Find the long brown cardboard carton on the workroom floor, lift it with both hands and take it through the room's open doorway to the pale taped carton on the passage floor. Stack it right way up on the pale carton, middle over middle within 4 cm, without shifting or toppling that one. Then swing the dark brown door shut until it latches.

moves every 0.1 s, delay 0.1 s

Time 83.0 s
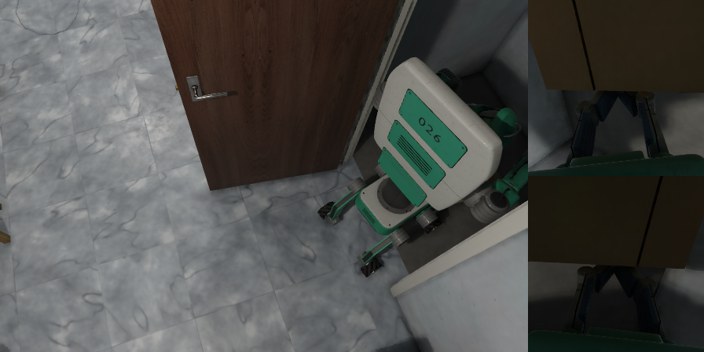C566 R797999458532580551576446536000e776886437 L762999535560580493424554464000e708888541

R490512519 L502513491
R493511516 L504511487
R494508514 L505509486
R494504514
hold
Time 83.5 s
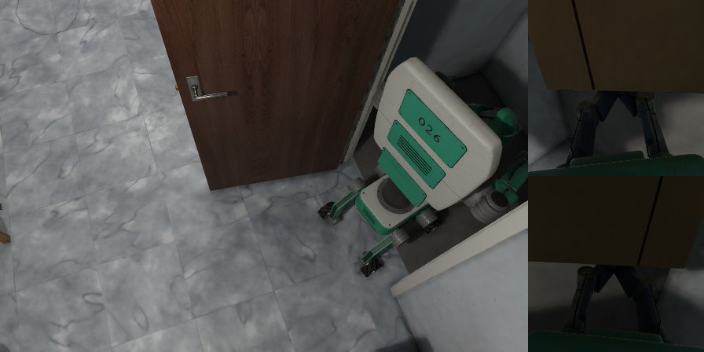C566 R796999460532580551576446536000e774893438 L761999538560579492424554464000e704896542

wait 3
L506501485
hold
R494499512 L505501486
R497499506 L502500492
R501498499 L499499499
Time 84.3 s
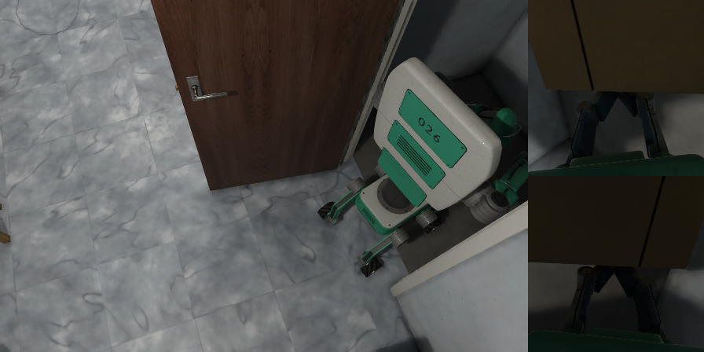C566 R796999460532580552576446536000e774894437 L761999538560579492424554464000e703897543

R503494492 L495494506
R504488488 L492487510
R502482488 L492477509e501478514
R500479493 L493470503e504470512
R498477496 L493462500
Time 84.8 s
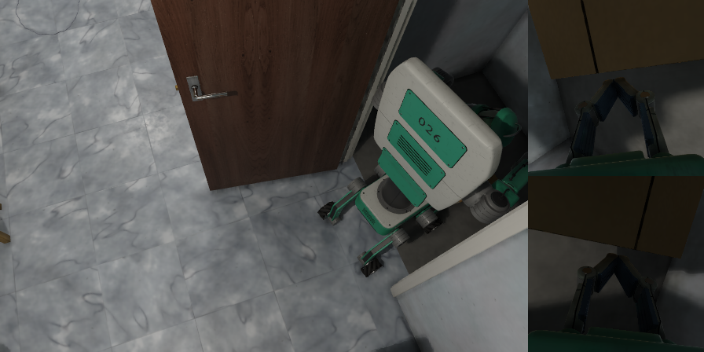C566 R797999457531579553576446536000e776890436 L759999541561579490424554464000e703892547

R497476498 L494458495
R496473498 L498460482
R495471497 L502468468
R492470497 L507480456
R487472498e500475506 L510490450
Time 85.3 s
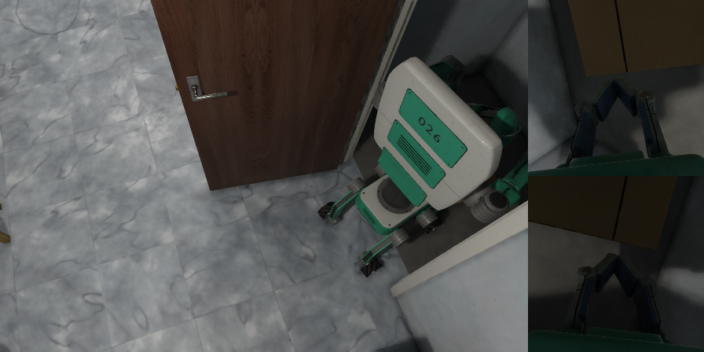C566 R795999455531579553576446536000e778878438 L757998534561579490424554464000e709872545

R479478499e497482507 L510495447e514500469
R474484499 L510494450e508501480
R476489500 L508495460e504503489
R483493500 L505496471e502505494
R490496500 L502497485
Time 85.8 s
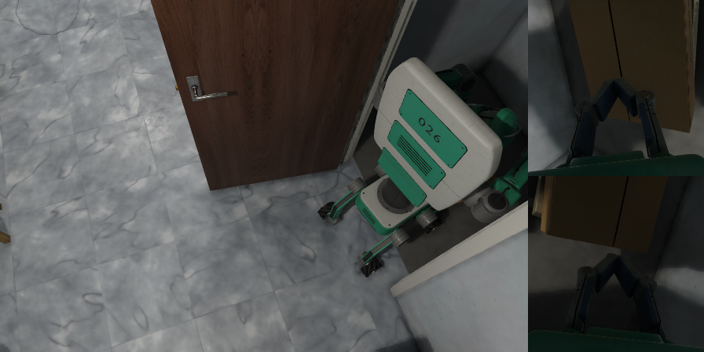C566 R786995454531579553576446536000e776869443 L761995510561579491424554464000e715870531

hold
L500499500
L500499500
hold
hold
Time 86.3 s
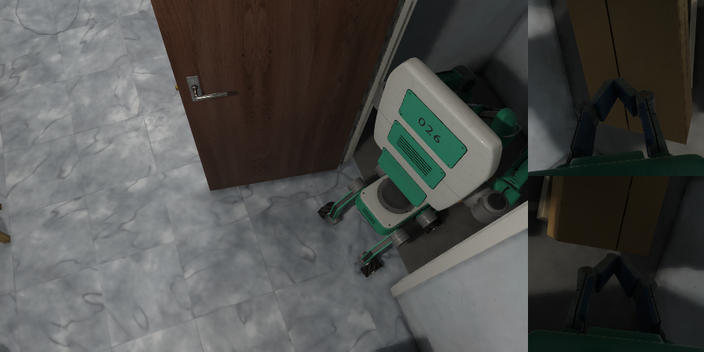C566 R783994454531579553576446536000e775869443 L762995506561579490424554464000e716870530

B498500500
B493502500
B485504500
B477506500
B469508500
B462510500
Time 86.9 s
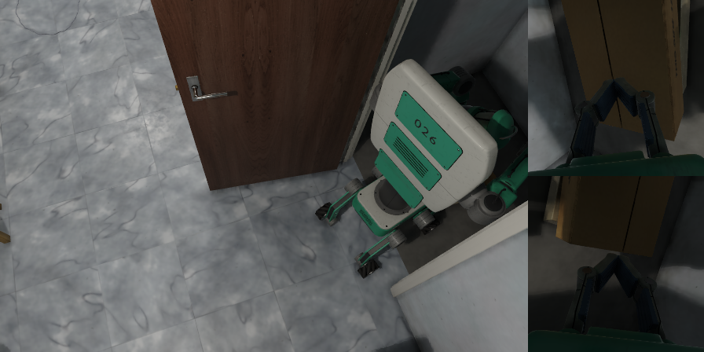C566 R778994452531579553576446536000e770869442 L757995504561579490424554464000e710870529

B455511500
B449513500
B444514500
B439515500
B434516500
